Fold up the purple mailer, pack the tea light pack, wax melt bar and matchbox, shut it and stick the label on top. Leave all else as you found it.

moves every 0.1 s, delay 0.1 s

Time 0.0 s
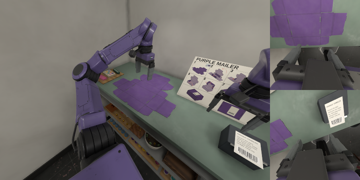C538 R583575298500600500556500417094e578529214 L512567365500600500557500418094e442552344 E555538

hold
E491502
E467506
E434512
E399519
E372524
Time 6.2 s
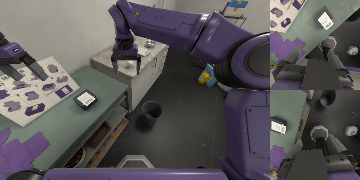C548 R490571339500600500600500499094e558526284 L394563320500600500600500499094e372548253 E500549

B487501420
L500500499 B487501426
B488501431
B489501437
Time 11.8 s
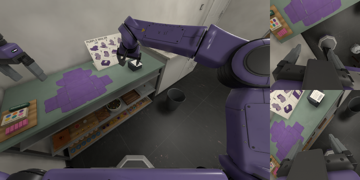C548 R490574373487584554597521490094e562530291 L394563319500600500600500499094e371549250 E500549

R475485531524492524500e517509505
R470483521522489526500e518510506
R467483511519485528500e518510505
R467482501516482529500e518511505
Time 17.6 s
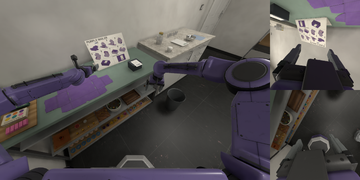C548 R535633365494600508599507489094e580543297 L428594399511524596406472518094e382558279 E500549

L636517503538572608500
L621538488540570605500
L600553481540568599500
L578563479539565594500
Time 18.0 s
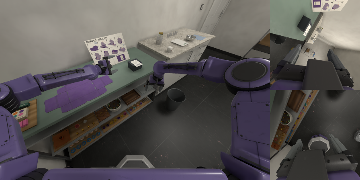C548 R534633365493600508599507489094e579543296 L468598401554527580506404529094e393557290 E500549

L557565481537562588500
L539561486534559582500e550505524
L523553491530554575500e547507520
L512544497526549569500e544509516
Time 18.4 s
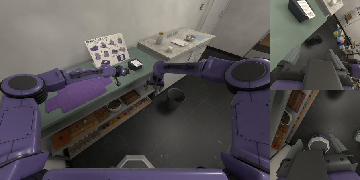C548 R534633365494600507599507489094e579543296 L490619394558561554581463455094e411558301 E500549

L504533502523543562500e543507514
L501523506520538555500e538507510
L499515508516532548500e534506507
L499508509513526541500e528506504
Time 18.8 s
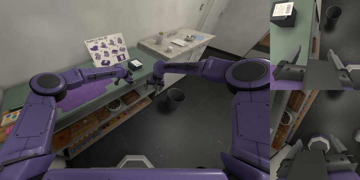C548 R534632365494600507599507489094e580543296 L493632394528581551538540416094e427562306 E500549

L498502509511520534500e525504504
L499500507509515526500e518503502
L499499505506510518500e513502501
L500499502503506510500
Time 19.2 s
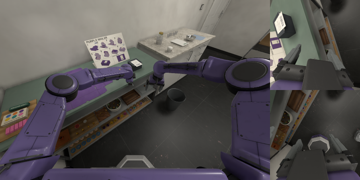C548 R534633365493600507599507489094e579543296 L493634397511582557501557418094e433563307 E500549

hold
L500499500
hold
hold
B502500502
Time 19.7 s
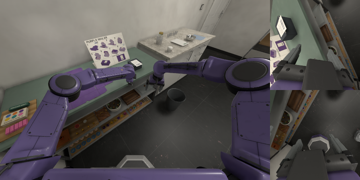C548 R534632365493600507599507489094e580543296 L493633397506581558491559419094e435563307 E500549

B508500509
B517500522
R499501502 L499502502 B527501540
L497503503 B536502557
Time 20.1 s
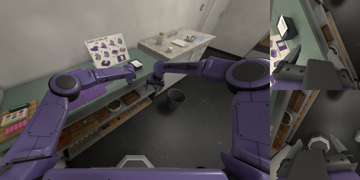C548 R534632365493599508599508489094e579543298 L493633398506581559492559420094e434563308 E500549

R496502503 B544504570
R496501502 L496501502500500500500 B551505578
R497500501500499499500 L497500501 B557506584
B562507586
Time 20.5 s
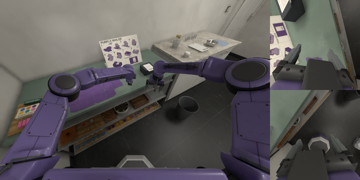C548 R534632365493599508599508489094e579543297 L492633398506581558492559420094e434563307 E500549

B564507589
B565507589
R498500500 B565507586
B563507582
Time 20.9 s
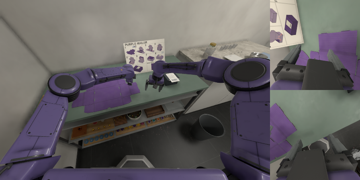C548 R534633365494600507599507490094e576543302 L492634397506581558491559420094e431563308 E500549

B559507575
B553506567
R500499498 B547505556
L501498498 B539504545
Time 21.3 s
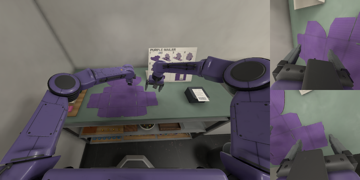C548 R534633365494600507599507490094e577543300 L492634397506581558492559419094e433563307 E500549

R502498497 B530503534
L502498498 B520503522
L502498497 B510502510
R503498497 L503498497
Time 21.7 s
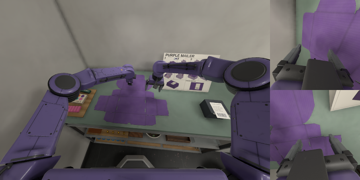C548 R534633364494600507599506490094e579543296 L492634397506581558492559419094e435563306 E500549

hold
hold
R499500500500501500500
hold
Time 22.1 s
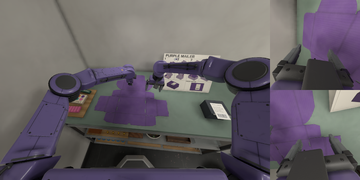C548 R534632365494600508599507490094e579543297 L493633398506581559491559420094e435563307 E500549

hold
hold
hold
hold
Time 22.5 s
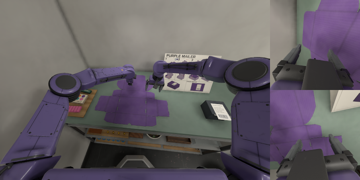C548 R534632365494600508599507489094e579543296 L493633398506581558491559420094e435563307 E500549

hold
L500512506504500499460 B500500500
L500524512508500499460
L500535515510500499460
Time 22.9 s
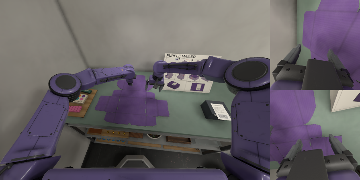C548 R534632365494600508599507489094e579543296 L493634398506580559492560420092e435563307 E500549

L500536515509500499460
L500530509506500499460
L500521504504500499478
L500513501502500500500
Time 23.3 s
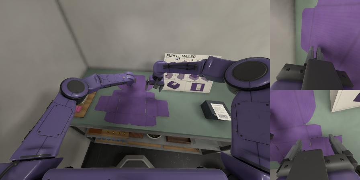C548 R534632364494600508599507489094e579543296 L493646403507574567493567427000e439571307 E500549

L500510500e501509500
L500509500
L500508500
L499505498
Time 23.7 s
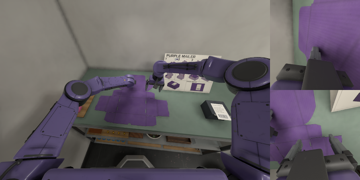C548 R534632365494600508599507489094e579543296 L493650403507573568492568427000e440573308 E500549

L499505494
L499504489
L498504484
L498504480
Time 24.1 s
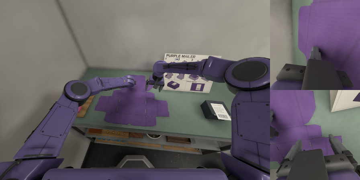C548 R534632365494600508599507489094e579543296 L492650402507572569493569428000e439572308 E500549

L498505478
L498505478
R500501501500500500493 L498505478
R500505505499498500500 L498505478e487493498
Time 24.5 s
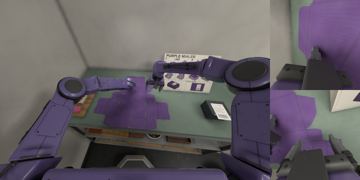C548 R534632365494600508599507489094e579543297 L492650396507572569493570429000e436568308 E500549

R499510509498496500494 L498505478
R499514513497495500500 L498505479
R498516514497495500494 L498505479
R499516514497495500500 L497505478
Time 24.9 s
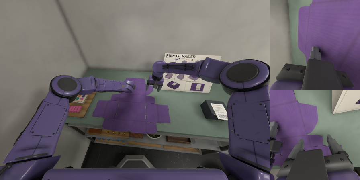C548 R534635367494600505600506493074e577548300 L491650389507572569493569428000e431564307 E500549

R499516513498495500496 L498505478
R499517511498495500500 L497505478
R499518509 L498505479
R499519506499498500500 L498505481
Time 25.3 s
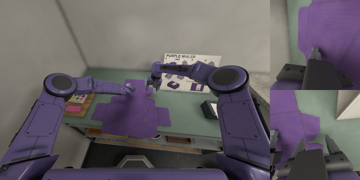C548 R534640371494600502600506498071e574553302 L490650383507572569493570429000e429562307 E500549

R500520504 L498505483
R500521502500499500500
R500520501
R500517500 L499507496
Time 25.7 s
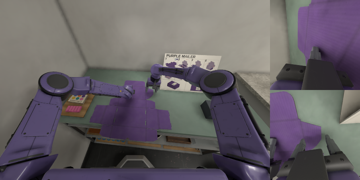C548 R534648373493600501600507500071e572559304 L490650378507572569493569428000e427561306 E500549

R500511501 L500509497
R500506500 L500510498
hold
hold
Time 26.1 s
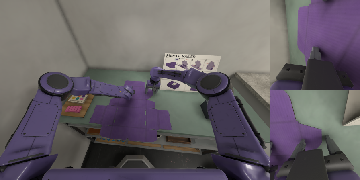C548 R534651373494600501600506501071e571561305 L490650378507572569493570429000e428561306 E500549

R500502501
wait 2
R497501504
R494500506
R492500507
R493500505
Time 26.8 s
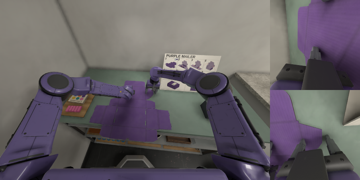C548 R533651374494600501600506501071e570562306 L490650378507572569493570429000e428561306 E500549

R494500503
R495500502
R497500502503500500500
R497499502507500500500e508490497
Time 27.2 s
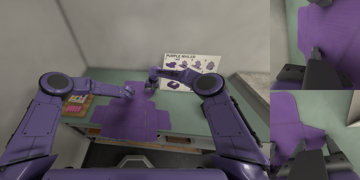C548 R531651375494600501600506500071e569562306 L490650378507572569493570429000e428561306 E500549

R497498501510500500500
R496497501512500500500
R496497501513500500500
R498497502513501499500
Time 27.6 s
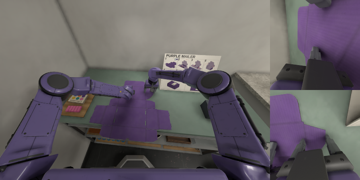C548 R530650375494599510600506501071e571558305 L490650378507572569493570429000e428561306 E500549

R499497502511503500500
R499496503509505501500
R499495504505509506500
R500494505502512511500
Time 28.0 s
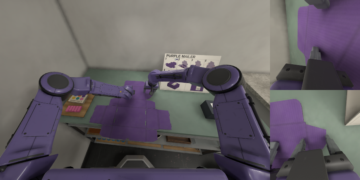C548 R530649375495597525600506498071e571550302 L490650378507572569493570429000e428561307 E500549

R500492505501511517500
R500491503500507521500
R501490502500503524500
R502490501501500525500
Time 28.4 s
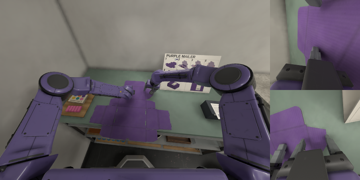C548 R530646376480594528596524487071e581551300 L490650378507572569493570429000e428561306 E500549

R502490501501500526500
R502490501501500526500
R502490501501500525500e544537485
R504492502501500524477
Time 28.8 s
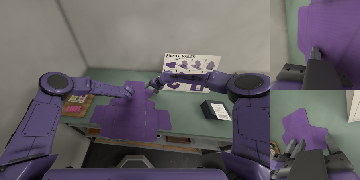C548 R530642376454584529585552487071e597560296 L490650378507572569493570429000e428561306 E500549

R505496502502499518500
R506501502502497513473
R505505502502496508500
R504508502502496506490
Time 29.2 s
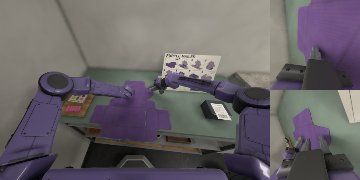C548 R532640376437572530573568490026e604570292 L490650378507572569493570429000e428561306 E500549

R499512502501497506500
R494515502500497507500
R492513501
hold
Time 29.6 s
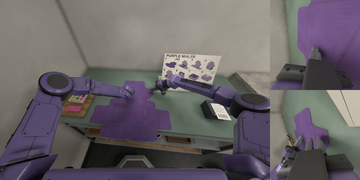C548 R532643376432567528569572493016e605575292 L490650378507572569493570429000e428561306 E500549

hold
hold
R500501501500500501484
hold
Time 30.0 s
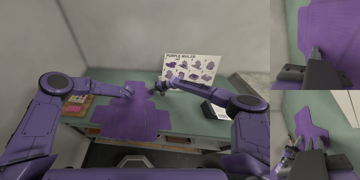C548 R530645376430566528567574494008e604577292 L490650378507572569493570429000e428561306 E500549

hold
hold
L500507498
L500499498
L499490494e493491497
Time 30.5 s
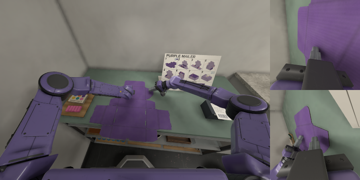C548 R530645376429565528566575494000e605578292 L490650378507572569493569428000e428560306 E500549

L498481478e487483494
L497475460e481475490
L498480444e483477490
L500489437e487481491
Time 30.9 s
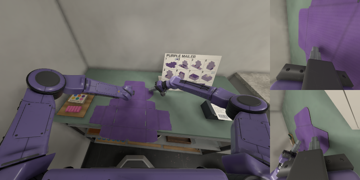C548 R530645376429565527566575494000e605578291 L489644369507573568492568427000e424556304 E500549

L501497435e491485493
L502500435e497489495
L502501435500499500500e502491497
L502501434e506492499
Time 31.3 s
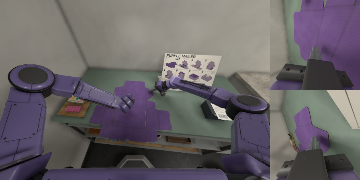C548 R530645376429565527566575494000e605578291 L489642345507573568493568427000e420550301 E500549

L502501433e511493500
L502502434e516495502
L502506435e522499504
L502510441e528504506
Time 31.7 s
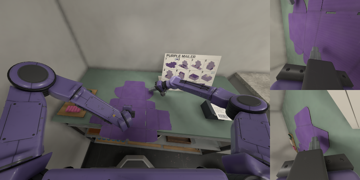C548 R530645376429565528566575494000e605578292 L490643324507573568493569428000e424548301 E500549

L502515458e525509507
L501518478e519513507
L500521493
L500521499
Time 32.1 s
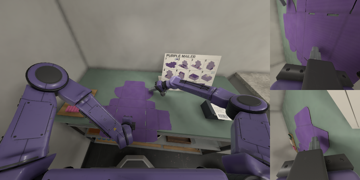C548 R530645376429565528566575494000e604578292 L490647313507573568493569428000e431550303 E500549

L499515500
hold
L500509499
hold
